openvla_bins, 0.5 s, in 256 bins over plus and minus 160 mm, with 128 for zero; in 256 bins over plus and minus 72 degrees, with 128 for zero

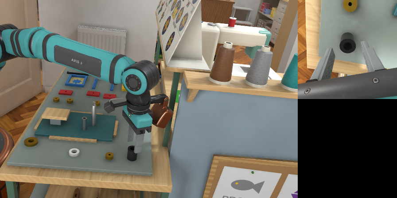R -47 137 917, -11 88 46, -44 -46 77, 50. Camera 620, 11 -88 -46

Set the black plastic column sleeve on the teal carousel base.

127 138 133 128 128 128 117
